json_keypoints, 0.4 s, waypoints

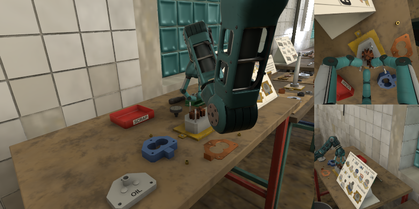R 340 -174 109, -1 0 -100, -54 84 0, 23, tips 0 -20 136, 18 10 136, -17 10 136. Base. Camera -96 353 346, 75 -57 -34, -62 -78 -8
{"arm": {"points": [340.9, -173.2, 228.6, 352.1, -191.8, 108.6, 328.5, -155.4, 108.6], "thumb": [0.0, -19.9, 135.9], "index": [17.7, 10.2, 135.9], "middle": [-17.0, 9.8, 136.2]}, "base": [0.0, 0.0, 0.000]}

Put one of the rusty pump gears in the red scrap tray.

{"arm": {"points": [336.4, -174.0, 191.7, 347.6, -192.4, 71.6, 324.0, -155.6, 71.7], "thumb": [0.0, -19.3, 135.3], "index": [17.8, 10.6, 136.1], "middle": [-17.2, 9.8, 136.2]}}
